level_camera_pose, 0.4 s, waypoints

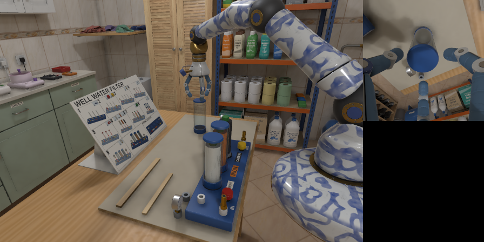R 67 315 975, 0 100 -1, -15 1 99, 68, tips 0 -42 146, 36 21 146, -37 21 147. Base. Camera 1308, -2 41 91, 100 4 0
R517579494500600499485501599068t500500500i500500500m500500500 B500500500

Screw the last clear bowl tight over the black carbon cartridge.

R517585494500600499485501599069i501500500
